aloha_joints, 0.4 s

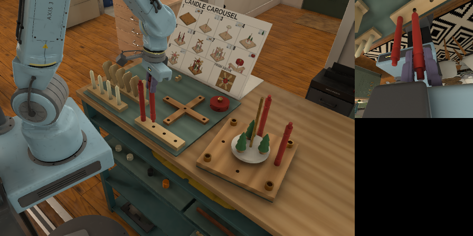R joints 36 14 31 134 -24 52 -7, 355 -51 188, -18 1 -98, -7 -100 0, 16. Torso joints 586. Base. Camera -30 -710 710, 45 61 -65, 81 -59 1
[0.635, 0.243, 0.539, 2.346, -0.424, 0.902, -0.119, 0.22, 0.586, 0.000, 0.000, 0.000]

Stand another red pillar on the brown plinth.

[0.647, 0.251, 0.529, 2.333, -0.433, 0.909, -0.140, 0.01, 0.586, 0.000, 0.000, 0.000]
